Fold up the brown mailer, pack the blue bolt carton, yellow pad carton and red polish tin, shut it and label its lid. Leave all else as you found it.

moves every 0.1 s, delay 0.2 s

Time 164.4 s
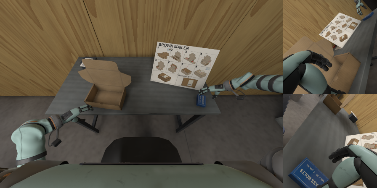C556 R611635337500600500407500536075t513496605i518583606m504583605e622544278 L425622299528591532442542431059t513497604i518425605m504425605e415615204 E500553

hold
hold
hold
hold
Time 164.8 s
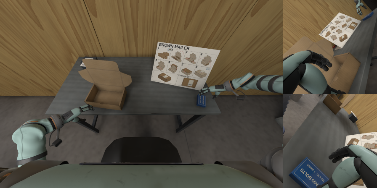C556 R611636337500600500407500536075t513496605i518583606m504583605e621545278 L425621299527591532441542431059t513497604i518425605m504425605e414615204 E500553

R497497499
R497496499
hold
R499498499
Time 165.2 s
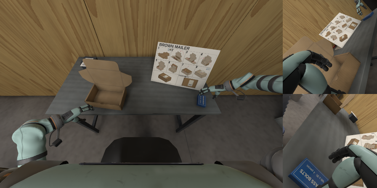C556 R611635337500600500407500536075t513496605i518583606m504583605e622544277 L426622299527591532441542431059t513497604i518425605m504425605e415615204 E500553

R499498499
hold
hold
hold
hold
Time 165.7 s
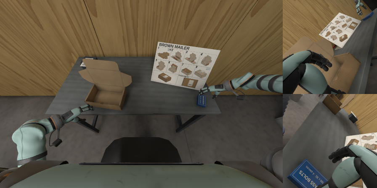C556 R611635337500600500407500536075t513496605i518583606m504583605e622544277 L426622299527591532441542431059t513497604i518425605m504425605e415615204 E500553

R500497498
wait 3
R499512498
R498526498
R499526499
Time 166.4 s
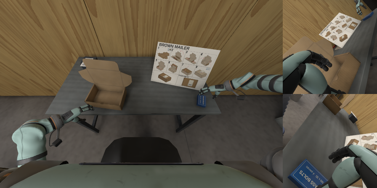C556 R611635337500600500407500536075t513496605i518583606m504583605e621545278 L426622299527591532441542431059t513497604i518425605m504425605e415615204 E500553

R499520499
R499516498
R499513498
R499512499
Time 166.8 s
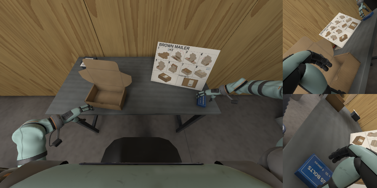C557 R610647336499600500407500536075t513496605i518583606m504583605e619554280 L426622299527591532441542431059t513497604i518425605m504425605e414615204 E500553

R500511499
R500506499
hold
hold
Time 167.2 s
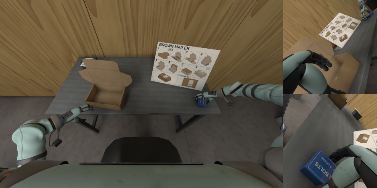C556 R610652336499600500407500536075t513496605i518583606m504583605e618558281 L426622299527591532441542431059t513497604i518425605m504425605e415615204 E500553

R500498499500500499500t500502500i500498500m500497500
Rt500504500i500496500m500495500
hold
Rt500503500i500496500m500495500
